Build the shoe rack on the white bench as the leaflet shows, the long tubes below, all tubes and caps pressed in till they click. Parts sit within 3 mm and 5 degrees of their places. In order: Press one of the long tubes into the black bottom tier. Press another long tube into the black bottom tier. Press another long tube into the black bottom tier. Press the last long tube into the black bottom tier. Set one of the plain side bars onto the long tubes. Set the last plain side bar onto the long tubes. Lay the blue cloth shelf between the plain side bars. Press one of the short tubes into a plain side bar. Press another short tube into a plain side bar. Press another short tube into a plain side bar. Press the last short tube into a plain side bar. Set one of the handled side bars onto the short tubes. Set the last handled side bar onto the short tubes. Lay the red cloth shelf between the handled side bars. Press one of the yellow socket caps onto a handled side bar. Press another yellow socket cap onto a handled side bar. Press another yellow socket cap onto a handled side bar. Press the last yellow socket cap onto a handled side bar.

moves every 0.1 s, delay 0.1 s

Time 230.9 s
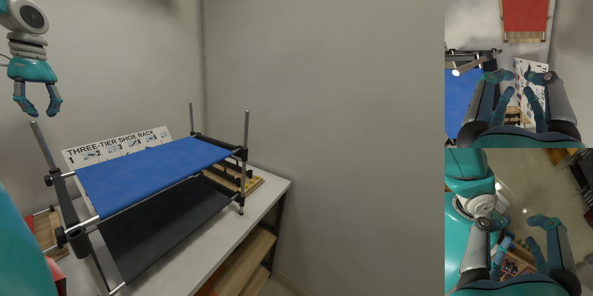C523 R532435148514598487432500427040t500473623i527500623m500527623r473500623e591409166 L382523364488599493401488495027t500521623i520500623m500480623r480500623e383442302 E543523

B528500499
B534500499
B541500499
B547500499
B552500499
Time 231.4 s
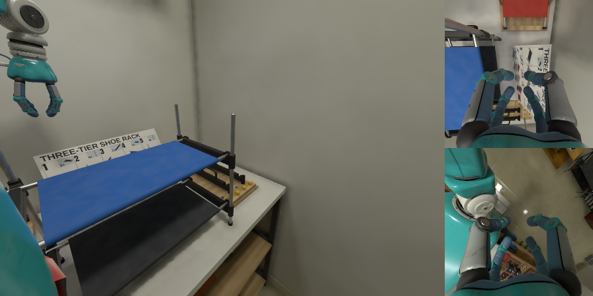C523 R532435148514598487432500427040t500473623i527500623m500527623r473500623e589409164 L382523364488599493401488495027t500521623i520500623m500480623r480500623e381442300 E543523

B557500499
B560500499
B564499499
B567499498
B570499498
